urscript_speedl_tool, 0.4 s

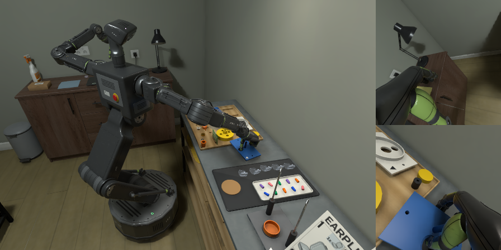R 324 791 970, -1 100 10, 91 -3 41, 60, tips 15 7 125, 24 82 125, 6 82 125, -10 43 56, -22 42 51. L -547 430 1640, 0 100 0, -64 0 -77, 96, tips 15 12 123, 21 -106 124, 4 -106 125, -13 -107 122, -28 -104 102. Base. Camera 815, -1 55 84, 100 3 0

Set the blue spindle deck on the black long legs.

speedl(in_tool([0.006, 0.004, -0.062, 0.00, 0.00, 0.00]), a=5) # right
rq_move(136) # right
set_thumb([0.000, 0.000, 0.000]) # right
set_index([0.000, 0.000, 0.000]) # right
set_middle([0.000, 0.000, 0.000]) # right
set_ring([0.000, 0.000, 0.000]) # right
set_little([0.000, 0.000, 0.000]) # right
speedl(in_tool([0.000, 0.000, 0.000, 0.00, 0.00, 0.00]), a=5) # left
rq_move(0) # left
set_thumb([0.000, 0.000, 0.000]) # left
set_index([0.000, 0.000, 0.000]) # left
set_middle([0.000, 0.000, 0.000]) # left
set_ring([0.000, 0.000, 0.000]) # left
set_little([0.000, 0.000, 0.000]) # left
set_base([0.000, 0.000, 0.000])
